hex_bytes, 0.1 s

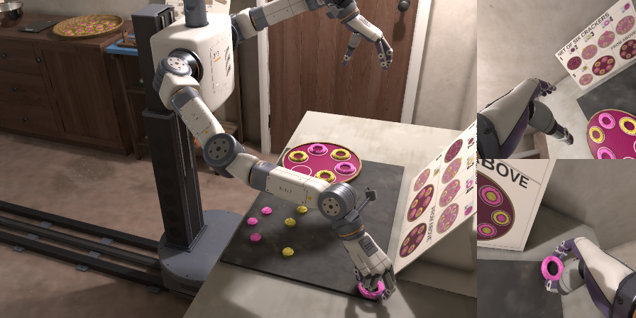R 263 863 764, 0 100 0, 63 0 -78, 53, tips 15 13 125, 24 80 126, 6 81 125, -10 40 61, -21 40 55. L 340 539 1306, 0 100 0, -93 0 38, 96, tips 15 12 123, 21 -106 124, 4 -106 125, -13 -107 122, -28 -104 102. Base. Camera 894, -3 54 84, 100 6 0

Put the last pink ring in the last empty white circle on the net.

8387A27AD8097FC7BA9BD8008008008008008008008008008017FF7E97FC80D7F0800800800800800800000800800800800800800800800800800800800800800800800800800
